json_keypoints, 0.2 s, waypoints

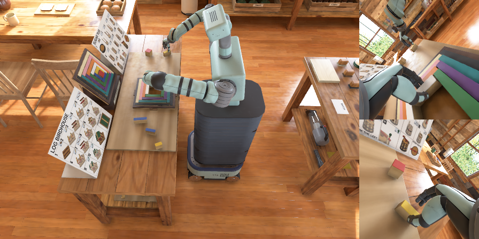R 401 -488 867, 0 0 -100, 58 -82 0, 34, tips 13 16 104, 17 63 106, 4 63 105. L 457 -132 855, 0 -10 -99, 0 99 -10, 15, tips 13 -24 104, 18 -52 105, 4 -53 105. Base. Camera 256 1052 2048, 2 -60 -80, -100 -3 -1
{"right": {"points": [400.5, -488.5, 986.6, 385.1, -466.0, 866.6, 416.2, -510.2, 866.5], "thumb": [12.6, 16.1, 104.4], "index": [17.3, 63.1, 105.6], "middle": [3.6, 62.6, 105.1]}, "left": {"points": [456.4, -120.0, 974.1, 456.5, -114.9, 853.0, 456.7, -149.8, 856.6], "thumb": [13.0, -24.5, 104.4], "index": [18.0, -51.7, 105.0], "middle": [3.7, -52.6, 105.2]}, "base": [0.0, 0.0, 0.000]}

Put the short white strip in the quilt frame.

{"right": {"points": [400.3, -488.9, 986.4, 384.9, -466.4, 866.4, 416.0, -510.6, 866.3], "thumb": [12.4, 16.2, 104.4], "index": [17.3, 63.0, 105.6], "middle": [3.2, 63.4, 104.8]}, "left": {"points": [456.7, -122.5, 974.5, 456.8, -116.6, 853.3, 457.0, -153.0, 857.0], "thumb": [12.9, -23.4, 104.5], "index": [18.0, -53.7, 105.0], "middle": [3.7, -54.5, 105.2]}, "base": [0.2, 0.1, 0.000]}
